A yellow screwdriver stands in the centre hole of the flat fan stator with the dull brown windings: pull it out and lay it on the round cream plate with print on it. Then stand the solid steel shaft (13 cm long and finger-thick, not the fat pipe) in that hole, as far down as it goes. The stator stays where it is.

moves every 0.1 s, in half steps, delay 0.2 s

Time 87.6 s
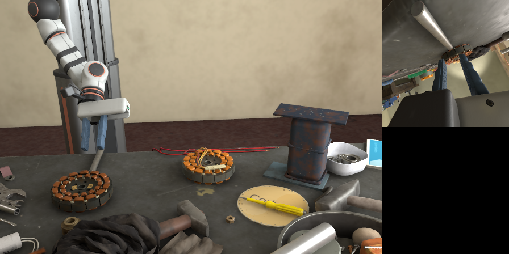C523 R432612481501563423600492495030e392536558

R499500504499496504500
hold
hold
hold
hold
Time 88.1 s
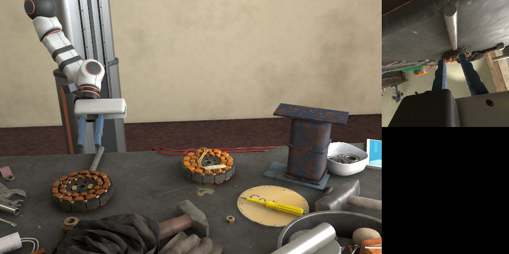C523 R430612483502563422600500502030e391536559

hold
R504500497
R504502497
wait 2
R502500502500500502512
hold
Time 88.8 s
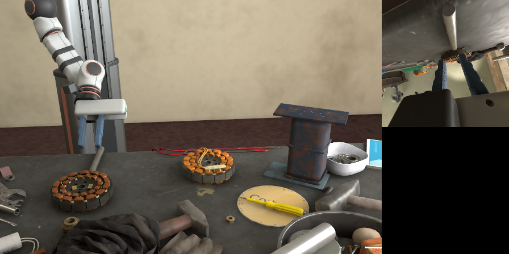C523 R431612482502563422600500502030e391536558

R502500502500500500500
hold
hold
hold
R512520500
R522540499
